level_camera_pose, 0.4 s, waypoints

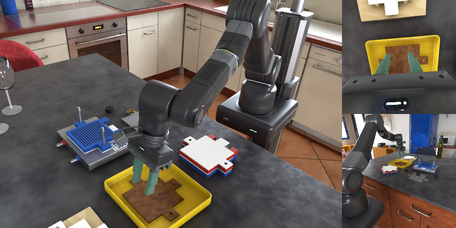R -50 537 530, -16 98 -15, -67 0 75, 42. Base. Camera 628, 2 53 85, 100 -4 0
R488634382484598485433500575042 B500500500

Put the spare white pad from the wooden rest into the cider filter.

R473634367471592473433501574042
